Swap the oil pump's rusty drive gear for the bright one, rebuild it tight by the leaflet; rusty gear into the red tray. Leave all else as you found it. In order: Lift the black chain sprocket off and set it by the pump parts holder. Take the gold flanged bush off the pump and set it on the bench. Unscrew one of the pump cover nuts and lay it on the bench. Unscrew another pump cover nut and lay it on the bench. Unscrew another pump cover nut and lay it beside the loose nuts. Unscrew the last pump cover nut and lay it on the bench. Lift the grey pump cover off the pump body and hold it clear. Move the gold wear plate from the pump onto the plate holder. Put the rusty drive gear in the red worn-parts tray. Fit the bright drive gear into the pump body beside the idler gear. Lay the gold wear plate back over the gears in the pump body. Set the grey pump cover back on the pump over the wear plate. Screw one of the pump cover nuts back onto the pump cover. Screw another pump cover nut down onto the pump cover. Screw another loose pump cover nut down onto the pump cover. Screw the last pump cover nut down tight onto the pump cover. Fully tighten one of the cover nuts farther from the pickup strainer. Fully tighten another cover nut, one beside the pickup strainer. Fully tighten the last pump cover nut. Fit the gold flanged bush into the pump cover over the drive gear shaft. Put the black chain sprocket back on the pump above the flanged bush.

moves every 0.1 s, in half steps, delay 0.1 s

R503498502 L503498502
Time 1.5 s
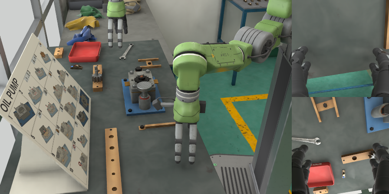C532 R472615543500600500491500400126t518426647i518574647m482574647r482426647e545568567 L527644417500600500510500600126t518574647i518426647m482426647r482574647e583593469

R503492502 L503492502
R503478502e498480499 L502478501e497482498
R503462502e498464499 L502462501e497466498
R503450502e497454501 L503450502e497456498
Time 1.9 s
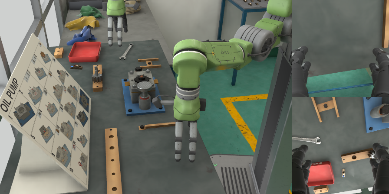C532 R472611543500600500491500400126t518426647i518574647m482574647r482426647e545564567 L527640417500600500510500600126t518574647i518426647m482426647r482574647e583590469

R505452503e497454501 L503450502e498456499
R505456503e497456501 L503456502e498456499
R503466502e498462499 L502466504e498462499
R503482502e498478499 L501482503e498478499
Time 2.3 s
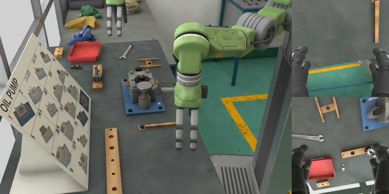C532 R472602543500600500491500400126t518426647i518574647m482574647r482426647e545555567 L527631417500600500510500600126t518574647i518426647m482426647r482574647e583580469

hold
hold
hold
hold
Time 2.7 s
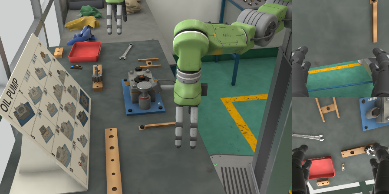C532 R472602543500600500491500400126t518426647i518574647m482574647r482426647e545554567 L527630417500600500510500600126t518574647i518426647m482426647r482574647e583580469

hold
hold
L503498502
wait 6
R510502507500508500500t500502500i500498500m500498500r500502500 L501494503500510500500t500498500i500502500m500502500r500498500
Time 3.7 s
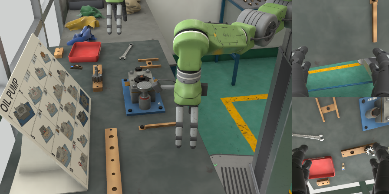C532 R472602543500600500491500400126t518426647i518574647m482574647r482426647e545554567 L527630417500600500510500600126t518574647i518426647m482426647r482574647e583580469

R515508513500516500500t500508500i500492500m500492500r500508500 L498488506500522500500t500492500i500508500m500508500r500492500
R524516521499530502500t500512500i500488500m500488500r500512500 L492480512500540500500t500488500i500512500m500512500r500488500
R533522530500544500500t500511500i500489500m500489500r500511500 L487474515499558502500t500489500i500511500m500511500r500489500
R540528537498554499500t500508499i500489499m500489499r500511499 L486468517499576502500t500491500i500511500m500511500r500489500
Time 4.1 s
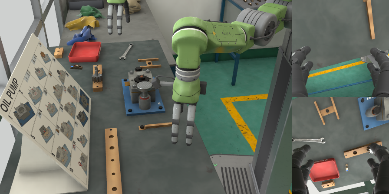C532 R476604545499600500474500403112t518436647i518564647m482564647r482436647e549561569 L526628418500600500531500595113t518564647i518436647m482436647r482564647e582579470

R544530542500562500500t500506500i500489500m500489500r500511500 L484464520500586500500t500494500i500511500m500511500r500489500
R547534544501566498500t500505500i500490500m500490500r500510500 L482462519500588500500t500496500i500511500m500511500r500489500
R547534544501566498500t500506500i500495500m500495500r500505500e541540525 L480462518500588500500t500495500i500511500m500511500r500489500e479494495
R547534544501566498500t500507500i500497500m500497500r500503500e544530525 L478466521500590500500t500493500i500511500m500511500r500489500e479498495
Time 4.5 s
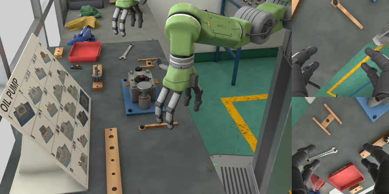C532 R485611554499600500434499425092t518444647i518552647m482552647r482448647e558572574 L521621422500600499581501559092t518556647i518448647m482448647r482552647e579578469

R546534543498566499500t500503501i500489500m500489500r500511500e544530525 L479470527500590500500t500492500i500511500m500511500r500489500e480498501
R545534540498564499500t500498500i500499500m500499500r500501500e540532522 L477476538500588500500t500492500i500512500m500512500r500488500e482498505
R544532539501560498500t500502500e539528521 L476480546500588500500t500491500i500505500m500505500r500495500e483496510
R537526535501552498500e530524516 L474486553500588500500t500491500i500505500m500505500r500495500e485496514
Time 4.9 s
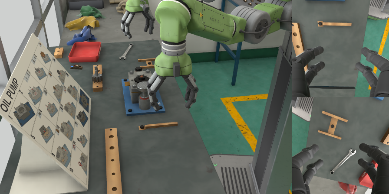C532 R494618562499600499407499463084t518447647i518546647m482546647r482454647e568579580 L516615428500600500600500497070t518547647i518461647m482461647r482539647e576577471

R530520527501540498500e523518513 L472490556500590500500t500491500i500503500m500503500r500497500e486494517
R518512517501522498500t500501500e512508508 L474492557500590500500t500500499
L472492559500590500500t500493499i500514498m500514498r500486498
L474492557500590500500t500498500i500501500m500501500r500499500e484498516
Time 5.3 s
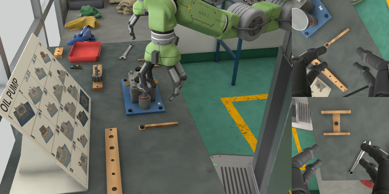C532 R499622567500600500401500487083t518450647i518549647m482549647r482451647e571582581 L510613440500600499576500436059t518540647i518465647m482465647r482535647e574578475

L474492557500588500500t500494500i500506499m500506499r500494499e486490517
L478494558500588500500t500499500i500494500m500494500r500506500e488492518
L482494558500590500500t500499500i500496500m500496500r500504500e489498517
L487496559502590501500e490502518
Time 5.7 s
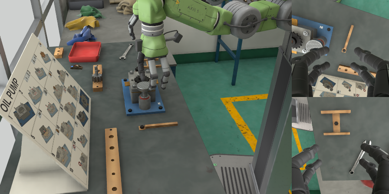C532 R498622567500600500401500487084t518450647i518549647m482549647r482451647e571581581 L505612450500600499529499404049t518535646i518470646m482470646r482530646e572576478

L490496558500590500500e493502517
L490498558500590500500e495500518
L490498558500588500500e493500517
L490498558500588500500e493500517
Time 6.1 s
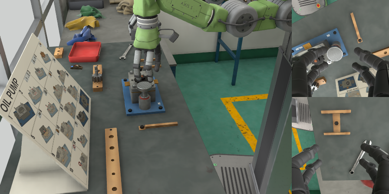C532 R499622567500600500401500487084t518450647i518549647m482549647r482451647e571581581 L501612462500600499463499407053t518535646i518466646m482466646r482534646e571577482

L491498557500590500500e493498517
L492498555502588501500e492498516
L493498553502582501500e492500516
L493498546500570500500e491500513
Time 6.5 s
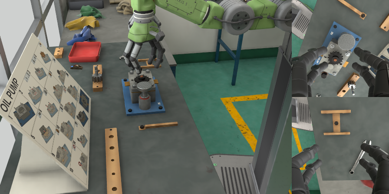C532 R498622567500600500401500487084t518450647i518549647m482549647r482451647e571581581 L498612476500600500410500456053t518535646i518466646m482466646r482534646e570576487

L495498535500554500500e490498510
Re497502501 L498498521500530500500e497496505
hold
hold
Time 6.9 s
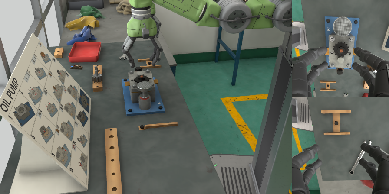C532 R498622567500600500401500487084t518450647i518549647m482549647r482451647e571582581 L497612482500600499401500487053t518535646i518466646m482466646r482534646e570576489

hold
hold
hold
R503498502 L504498501
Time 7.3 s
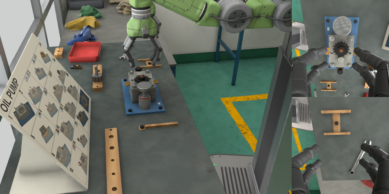C532 R499622567500600500401500487084t518450647i518549647m482549647r482451647e571582581 L497612482500600500401500487053t518535646i518466646m482466646r482534646e570576488

R505498503
hold
L503498502
R503498499
L503498502
R503498502 L503498502
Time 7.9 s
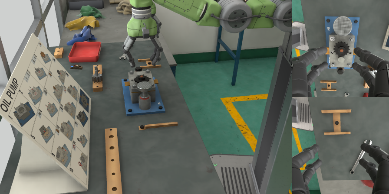C532 R499622567500600500401500487084t518450647i518549647m482549647r482451647e572582581 L497612482500600500401500487053t518535646i518466646m482466646r482534646e570576489

R503500507 L503498507 B500501501
R505500511 L503498509 B500503501
R505498511500502500500 L503498509502502501500 B501504502
R507498512 L504498512 B501504502
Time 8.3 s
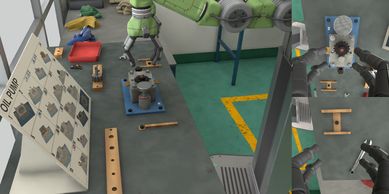C532 R499622568500600500401500487084t518450647i518549647m482549647r482451647e572582581 L498612482500600500401500486053t518535646i518466646m482466646r482534646e570576488

R505498513 L503500514500502500500 B501505503
R507498519 L504500519 B501507503
R509498523500502500500 L504498522 B502508503
R509500523 L503498524 B502508504
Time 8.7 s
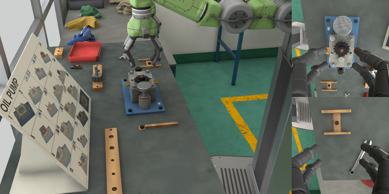C532 R499622567500600500401500487084t518450647i518550647m482550647r482451647e572582579 L498612482500600500401500487053t518535646i518466646m482466646r482534646e570576486

R509500526500502500500 L504498527500502500500 B501509505
R510498528500502500500 L504498529 B501510505
R510498531500502500500 L506498531502502501500 B502510505
R512498532500502500500 L505498532502502501500 B502511505
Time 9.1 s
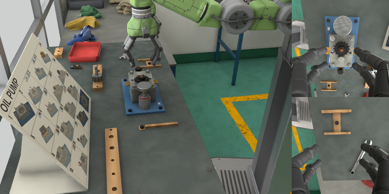C532 R499622567500600500401500487084t518450647i518550647m482550647r482451647e572582577 L498612482500600500401500487053t518535646i518466646m482466646r482534646e571575483

R511500537500502500500 L504500534500504500500 B502512506
R511498537500502500500 L504500537 B502513506
R513500538500504500500 L506498538500502500500 B503514507
R513498538 L506498541500502500500 B503515507
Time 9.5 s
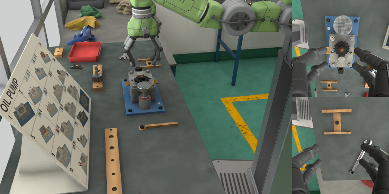C532 R499622568500600499401500487084t518450647i518550647m482550647r482451647e573583575 L498612482500600500401500487053t518535646i518466646m482466646r482534646e571575480

R514498541501504498500 L505500542500504500500 B503515507
R514498543 L505500542 B502515507
R515500546500502500500 L506498545502502501500 B502515508
R515500546502504501500 L507498546502504501500 B503516508
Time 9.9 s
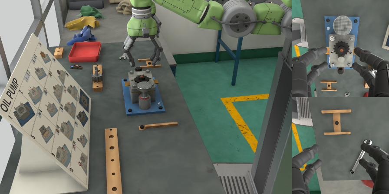C532 R499622567500600500401500487084t518450647i518550647m482550647r482451647e572583570 L497612482500600499401500487053t518535646i518466646m482466646r482534646e570575476

R516498547 L506498548500504500500 B503517508
R515498546500504500500 L505500547 B503517508
R515500546 L503500546501504498500 B503517508
R515498546500504500500 L504498548 B503517508
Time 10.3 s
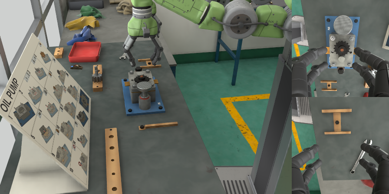C532 R499622568500600500401500487084t518450647i518550647m482550647r482451647e573583565 L498612482500600499401500487053t518535646i518466646m482466646r482534646e570574471

R515500549 L505498549502504501500 B503517509
R515498549501504498500 L508498549 B503517509
R516498547 L508498549500504500500 B503517508
R516498547502504501500 L505498549500504500500 B503518508
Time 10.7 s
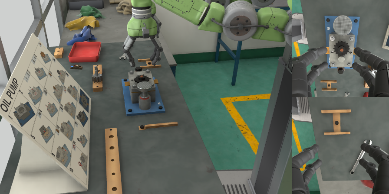C532 R499622568500600499401500487084t518450647i518550647m482550647r482451647e572583558 L498611482500600500401500487053t518535646i518466646m482466646r482534646e569573465

R515500549 L505500549 B503518509
R515498546500504500500 L505500547502502501500 B503517509
R515498546 L506498545502504501500 B503517508
R515500546501504498500 L506498545500504500500 B503517508
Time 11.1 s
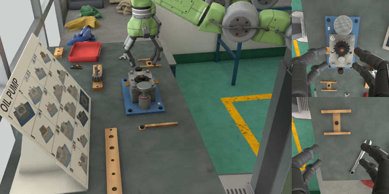C532 R499622567500600499401500487084t518450647i518550647m482550647r482451647e571583554 L498612482500600500401500486053t518535646i518466646m482466646r482534646e568573461

R515500546 L506498545500504500500 B503516508
R514498543502502501500 L504498544e489504519 B503515508
R514498543502502501500 L507500543502502501500 B503515507
R515498542500504500500 L505498542500504500500 B502515507
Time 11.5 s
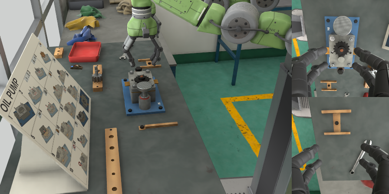C532 R499622567500600500401500487084t518450647i518550647m482550647r482451647e570583547 L497612482500600499401500487053t518535646i518466646m482466646r482534646e567573456

R515496539 L505496539 B502515507
R514498536500502500500 L506498538502502501500 B502514507
R512498535502502501500 L506500533502502501500 B503513506
R511498534502502501500 L505500532 B502512506
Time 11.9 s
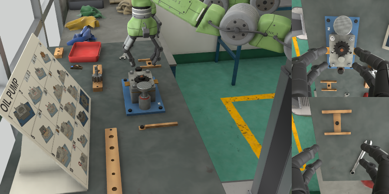C532 R499622567500600499401500487084t518450647i518550647m482550647r482451647e569583543 L498612482500600500401500487053t518535646i518466646m482466646r482534646e566572452

R509498533501504498500 L503498531500502500500 B502512506
R510500528 L503498531500504500500 B502511505
R511498527500502500500 L505498528 B502510505
R510498524 L505498525 B502509504
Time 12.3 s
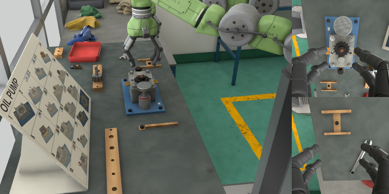C532 R499622567500600499401500487084t518450647i518550647m482550647r482451647e567582540 L497612482500600499401500487053t518535646i518466646m482466646r482534646e565571450

R509498523502502501500 L506498523 B502509504
R508498520 L504498519502502501500 B501508504
R508498517 L504500515 B501507504
R508498513500502500500 L504498512 B501505503
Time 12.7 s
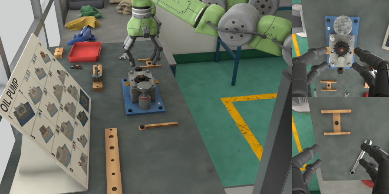C532 R499622567500600500401500487084t518450647i518550647m482550647r482451647e566583537 L498612482500600500401500487053t518535646i518466646m482466646r482534646e564570448

R507498512 L504498512 B501505502
R503498509 L503498509500502500500 B501504501
R504498505 L503498507 B500503501
R504498501
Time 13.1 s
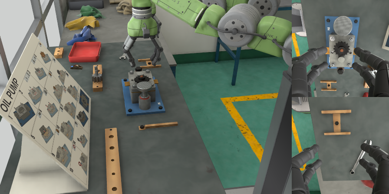C532 R499622567500600500401500487084t518450647i518550647m482550647r482451647e566582536 L498611482500600500401500487053t518535646i518466646m482466646r482534646e564570447

R504498501
hold
hold
hold
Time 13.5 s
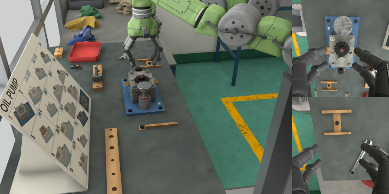C532 R499622567500600500401500487084t518450647i518550647m482550647r482451647e566582536 L498611482500600500401500487053t518535646i518466646m482466646r482534646e564570447

hold
Rt500505500i500495500m500495500r500505500 L501506498
Rt500511494i500490494m500490494r500510494 L500514500
Rt500512491i500488491m500488491r500512491 L501526503
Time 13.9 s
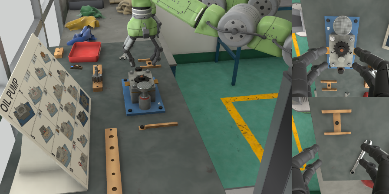C532 R499622567500600500401500487079t518452647i518548647m482548647r482452647e566582536 L497613482500600500401500487053t518535646i518466646m482466646r482534646e563571447

Rt500508491i500488486m500488486r500512486 L499534504
Rt500507490i500489488m500489488r500511488 L498538503
Rt500510491i500489492m500489492r500511492 L498534503
Rt500508494i500491497m500491497r500509497 L499520502
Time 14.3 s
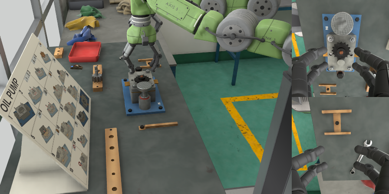C532 R499622567500600500401500487053t518464637i518533634m482533634r482467634e566582536 L497619483500600500401500487053t518535646i518466646m482466646r482534646e563574447

Ri500496499m500496499r500504499
Rt500503499i500497500m500497500r500503500
Rt500499503
Rt500501500i500491497m500491497r500509497
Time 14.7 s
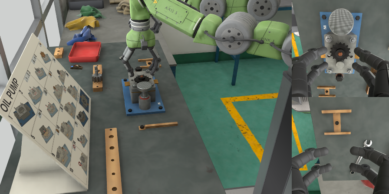C532 R499622567500600500401500487038t518472631i518525631m482525631r482475631e566582536 L496622483500600500401500487053t518535646i518466646m482466646r482534646e563576448

Rt500503500i500499500m500499500r500501500
R502498497t500506497i500495498m500495498r500505498 L502500497
R503498495t500503499i500504501m500504501r500496501 L503500495
Ri500503501m500503501r500497501 L503498495
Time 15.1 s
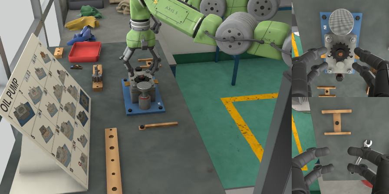C532 R499622567500600500401500487029t518476630i518521629m482521629r482479629e566582536 L496622483500600500401500487053t518535646i518466646m482466646r482534646e563576447

hold
hold
hold
L503506499501500498500
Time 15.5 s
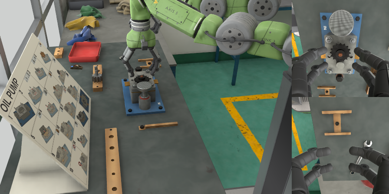C532 R499622567500600500401500487032t518476630i518524630m482524630r482476630e566582535 L496622483500600500401500487053t518535646i518466646m482466646r482534646e563576447

L503516499
L503524499
L503528499
L503526499
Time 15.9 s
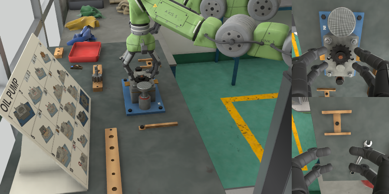C532 R499622567500600500401500487032t518476630i518524630m482524630r482476630e566582535 L496626483501600500401501487053t518535646i518466646m482466646r482534646e563578447

L503522499
L503512499
hold
hold
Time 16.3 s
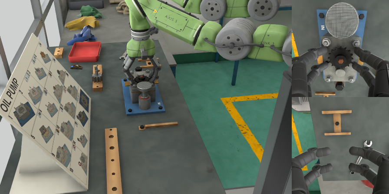C532 R499622567500600500401500487032t518476630i518524630m482524630r482476630e566582535 L496630484501600500401501487053t518535646i518466646m482466646r482534646e563580447

Lt500497500i500502500m500502500r500498500
Lt500492500i500508500m500508500r500492500
Lt500488500i500512500m500512500r500488500
Lt500488500i500512500m500512500r500488500
Lt500498500i500503500m500503500r500497500
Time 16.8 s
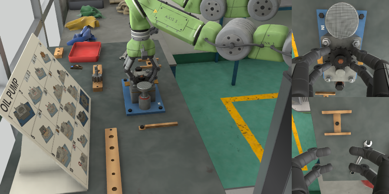C532 R499622567500600500401500487032t518476630i518524630m482524630r482476630e566582535 L496630484501600500401501487036t518526647i518474647m482474647r482526647e563580447

Lt500494498i500509497m500509497r500491497
Lt500488496i500518494m500518494r500483494
Lt500484494i500522492m500522492r500478492
hold
hold
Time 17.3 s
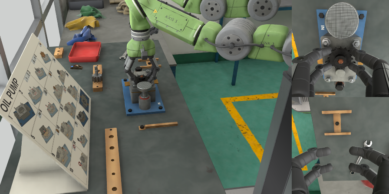C532 R499622567500600500401500487032t518476630i518524630m482524630r482476630e566582535 L496630484501600500401501487034t518525646i518475646m482475646r482525646e563580447

L502494497t500488496i500518494m500517494r500483494
L502488497t500490497i500516495m500515495r500485495
L504480498
L502472497
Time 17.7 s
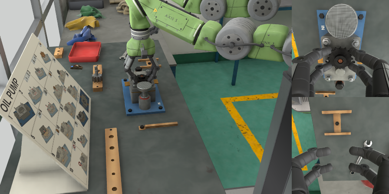C532 R499622567500600500401500487032t518476630i518524630m482524630r482476630e566582535 L496628483501600500401501487034t518525646i518475646m482475646r482525646e563579447

L500464490
L494464477t500487496i500518494m500518494r500482494
L485470458t500486495i500521493m500520493r500479493
R502498497 L478480439t500484495i500523492m500523492r500477492
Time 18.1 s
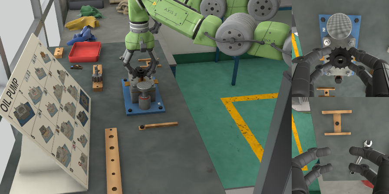C532 R499622567500600500401500487032t518476630i518524630m482524630r482476630e566582535 L494621479500600500401500487034t518525646i518475646m482475646r482525646e562576446

R500498486 L472488423
R499498473 L468496415
R499498451 L466502412
R497498430 L467508410
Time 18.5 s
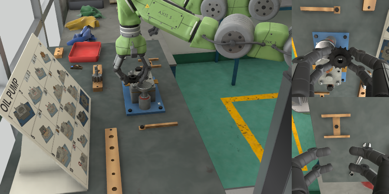C532 R499622562500600500401500487032t518476630i518524630m482524630r482476630e567583533 L487620462501600501401501487033t519524646i518475646m482475646r482525646e559575439

R495500412 L468512408
R494498402 L468518411
R493500396 L469522414
R493500396 L471528415
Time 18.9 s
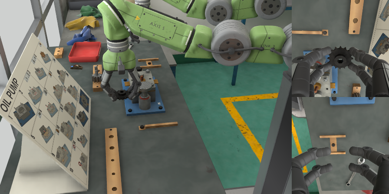C532 R497622544500600500401500487032t518476630i518524630m482524630r482476630e568584529 L481624446501600501401501487033t519524646i518475646m482475646r482525646e555577433

R492500398 L473534422
R494500399e495496472 L477540431
R496500396e496490473 L484552448
R500500396e492498473 L491560467e497518491
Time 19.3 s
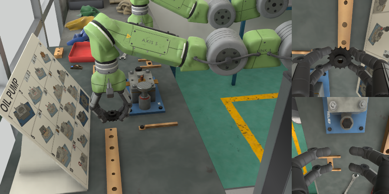C532 R495622523500600500401500487032t518476630i518524630m482524630r482476630e568585523 L475632430501600501401501487033t519524646i518475646m482475646r482525646e551580427

R504500399 L498560484
R505500400e490498472 L502552497
R506504405e490496472 L503540502
R507508415e491496474 L503522502
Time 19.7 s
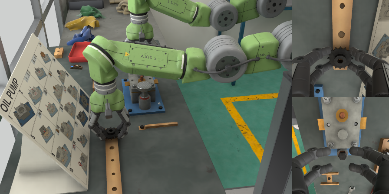C532 R495623498500600501401500487032t518476630i518524630m482524630r482476630e567585515 L474645427501600500401501487033t519524646i518475646m482475646r482525646e551584425

R506514434e493500478 L503510502
R504514455e496500485
R504510476
hold
